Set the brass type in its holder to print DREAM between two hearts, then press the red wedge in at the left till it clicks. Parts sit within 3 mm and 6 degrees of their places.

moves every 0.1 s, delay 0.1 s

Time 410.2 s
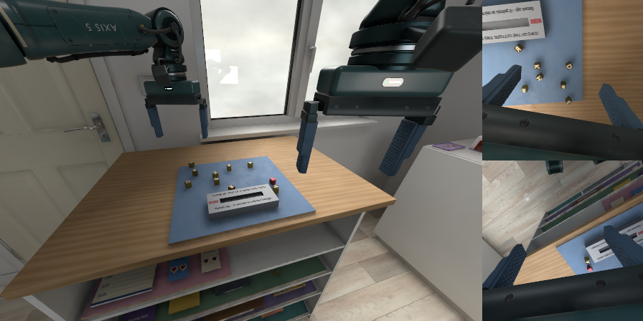C529 R533535299500600500400500505110e598494264 L456540350500600500400500504110e414498289

hold
B500499496
B501498485
B502497470
B504495455
B504493444
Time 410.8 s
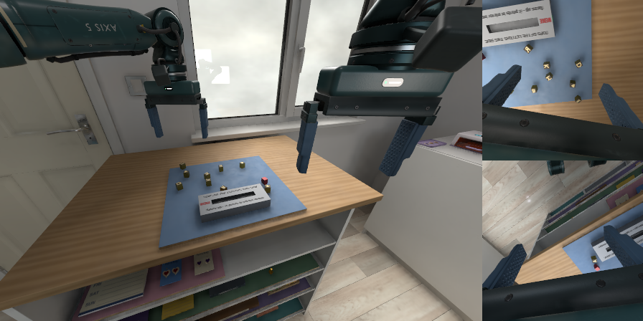C529 R533535299500600500400500505110e598494264 L456540350500600500400500504110e415498289

B505491435
B505491430
B505491428
B504491429
B504492434
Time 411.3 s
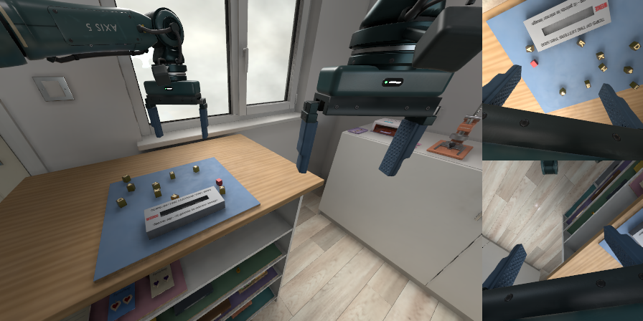C529 R533535299500600500400500505110e598494263 L456540350500600499400500504110e415498289

B504493443
B504494454
B503496468
B501498482
hold
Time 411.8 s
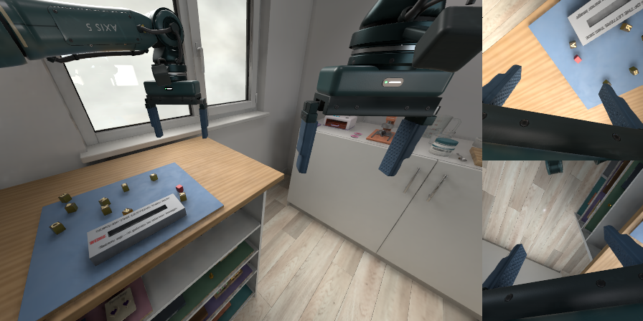C529 R532535299500600500400500505110e597494263 L456540350500600500400500504110e414498289

hold
hold
hold
hold
L495502499500494500460
L489505498500486500460
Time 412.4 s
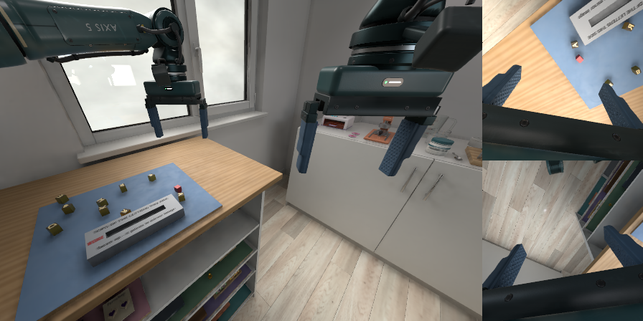C529 R532535299500600500400500505110e598494264 L456540350500600500400500503110e414498289

L480508496500475500460
L473510494500465500460
L466513493500457500460e473505487
L463515493500453500460e468512489
L462516493500451500460e467514488
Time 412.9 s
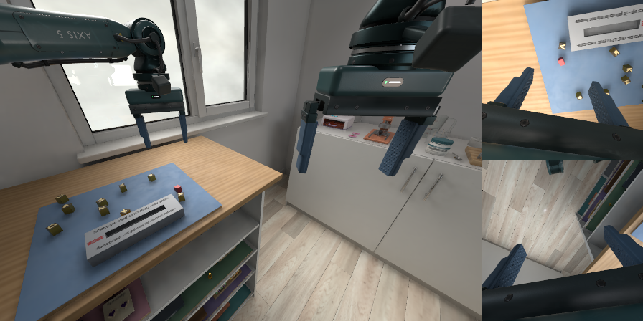C529 R532535299500600500400500505110e597494264 L442546347500600500416500446069e401500283

L462515492500451500464e469514487
L461515492500450500500e470517487
L461515492500450500500e472517486
L462516492500451500500e473520486
L462515492500451501500e476519485
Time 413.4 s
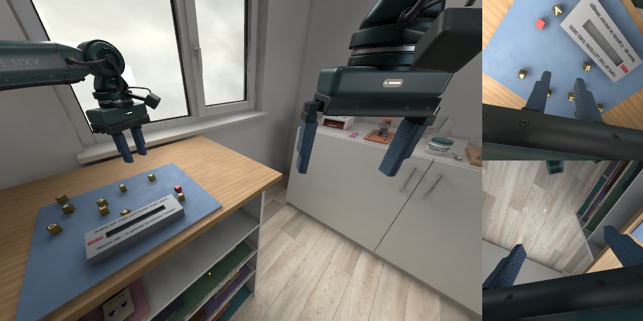C529 R533535299500600500400500505110e598494264 L422555342501600500492500400028e385509276

L462515492500450501500e477521486
L462515492500450500500
L462516492500450500500
L462515492500451500500e483520485
L462515492500451500500
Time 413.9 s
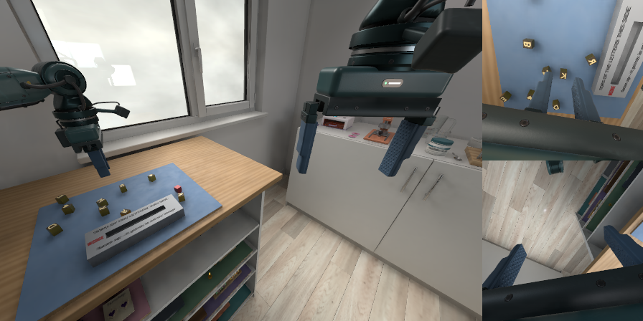C529 R533535299500600500400500505110e598494264 L399564337500600500581500441028e374520267

L461516492500451500500
L461515493501450500500e487520486
L462515492500451500500
L465515492500455500500
L470515494500461501500
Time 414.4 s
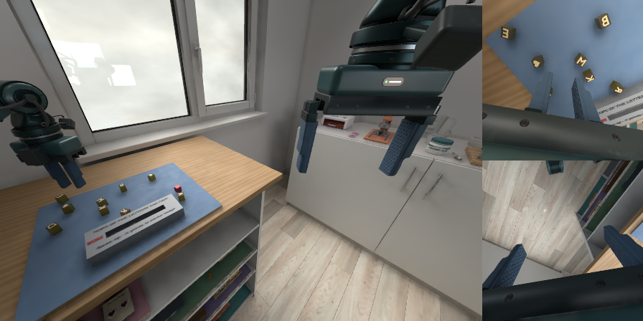C529 R532535299500600500400500505110e598494264 L381571333501600500598499519028e368530260

L481516496500475501500
L491516498500488500500
L497510500
L500503500
hold
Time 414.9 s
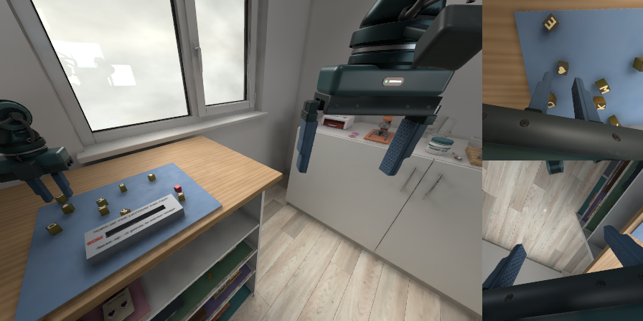C529 R532535299500600500400500505110e598494264 L374578331500600500587500549028e366533258

hold
L499511499
L499521499
L499521499
L500514500e498509498
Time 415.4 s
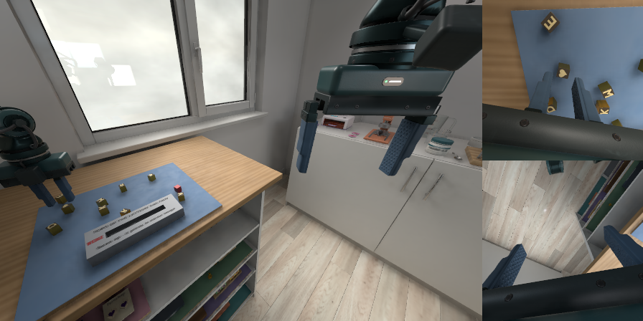C529 R532535299500600500400500505110e598494264 L374584331500600500587500549028e366536257

L501509500e499507501
L500505500e499505499
hold
hold
L500500500
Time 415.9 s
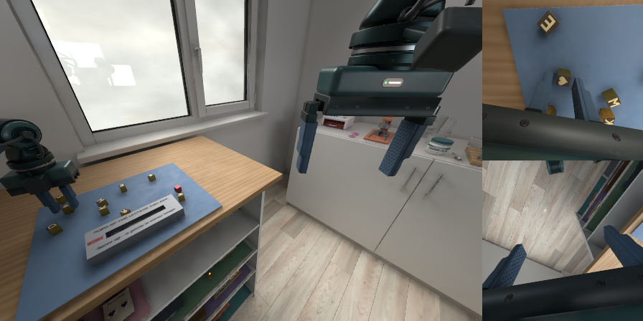C529 R532535299500600500400500505110e598494264 L374587331500600500587500549028e365538257

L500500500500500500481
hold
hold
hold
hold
